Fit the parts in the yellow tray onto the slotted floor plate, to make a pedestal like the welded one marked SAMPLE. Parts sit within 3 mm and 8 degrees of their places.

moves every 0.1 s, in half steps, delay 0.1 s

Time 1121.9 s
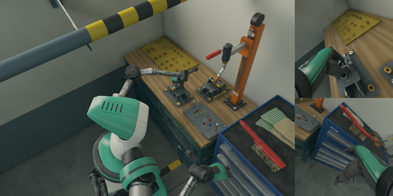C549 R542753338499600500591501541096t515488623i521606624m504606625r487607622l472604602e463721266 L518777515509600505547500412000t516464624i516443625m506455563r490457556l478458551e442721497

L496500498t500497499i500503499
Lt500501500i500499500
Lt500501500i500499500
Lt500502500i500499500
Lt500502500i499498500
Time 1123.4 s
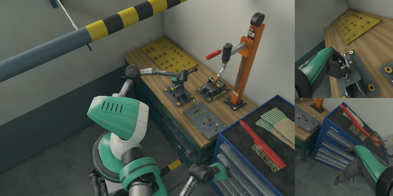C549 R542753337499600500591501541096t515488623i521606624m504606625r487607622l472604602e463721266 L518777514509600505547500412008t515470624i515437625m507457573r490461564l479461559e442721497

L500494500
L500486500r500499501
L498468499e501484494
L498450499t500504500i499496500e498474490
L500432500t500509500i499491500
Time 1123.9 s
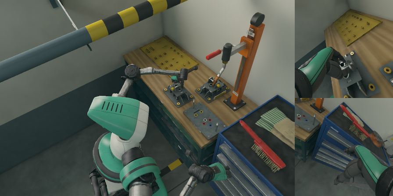C549 R542753338499600500591501541096t515488623i521606624m504606625r487607622l472604602e463721266 L518770514509600505547500412013t515473624i515433625m507456574r490460566l478461559e441718496

L500424500t500513500i500488500
L498438499i500491500
L500458500
L500480500
hold
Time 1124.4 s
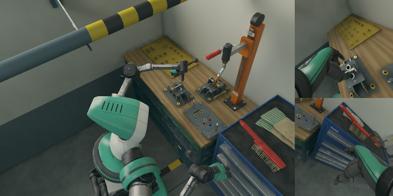C549 R542753337499600500591501541096t515488623i521606624m504606625r487607622l472604602e463721266 L518757514509600505548500412032t515486624i515421625m506456574r490460566l478461559e441713494

hold
hold
L480498490
L459496479
L440492469e448490518
L427490462
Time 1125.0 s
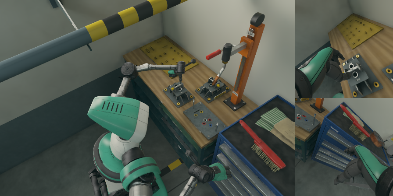C549 R542753338499600500591501541096t515488623i521606624m504606625r487607622l472604602e463721266 L510756510509599505547500412032t515486624i515421625m506456574r490460566l478461559e434712496

L424490460
L431492464e447492511
L447494472e459484501
L464494482e471486499
L482498491e488494498
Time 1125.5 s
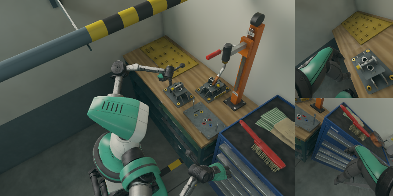C549 R542753337499600500591501541096t515488623i521606624m504606625r487607622l472604602e463721266 L494754502509599505547500412032t515486624i515421625m506456574r490460566l478461559e421710499

hold
hold
hold
hold
hold
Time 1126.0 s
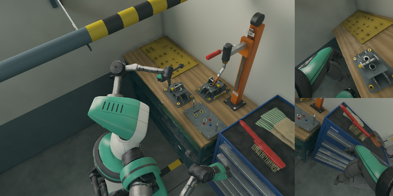C549 R542753337499600500591501541096t515488623i521606624m504606625r487607622l472604602e463721266 L494754501509600505547500412032t515486624i515421625m506456574r490460566l478461559e421710499

hold
hold
hold
hold
hold
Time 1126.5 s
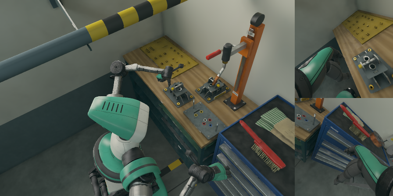C549 R542753337499600500591501541096t515488623i521606624m504606625r487607622l472604602e463721266 L494754501509600505547500412032t515486624i515421625m506456574r490460566l478461559e421710499

hold
hold
hold
hold
hold
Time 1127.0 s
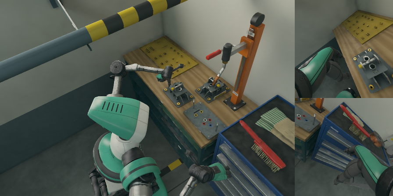C549 R542753337499600500591501541096t515488623i521606624m504606625r487607622l472604602e463721266 L494754501509600505547500412032t515486624i515421625m506456574r490460566l478461559e421710499

done
